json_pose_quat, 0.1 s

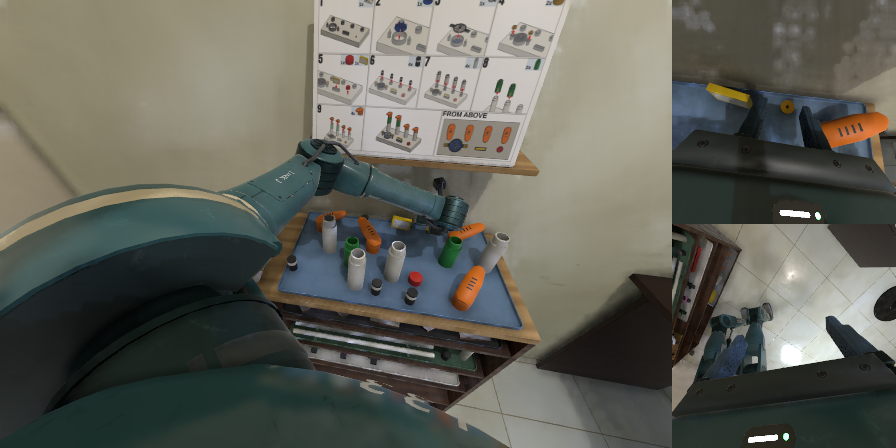R 282 -361 257, 0 0 -100, 0 -100 0, 110. L 651 286 70, 60 39 -70, 55 -84 0, 46. Base. Head 49 41. Camera 84 64 531, 49 57 -66, 76 -65 0
{"right": {"position": [0.282, -0.361, 0.257], "rotation": [0.000, -1.000, 0.000, 0.000], "gripper": 0.110}, "left": {"position": [0.651, 0.286, 0.070], "rotation": [0.112, -0.883, -0.263, -0.373], "gripper": 0.046}, "base": [0.000, 0.000, 0.000], "head": [0.862, 0.720]}

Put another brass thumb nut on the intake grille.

{"left": {"position": [0.661, 0.281, 0.048], "rotation": [0.092, -0.904, -0.256, -0.329]}, "head": [0.860, 0.720]}
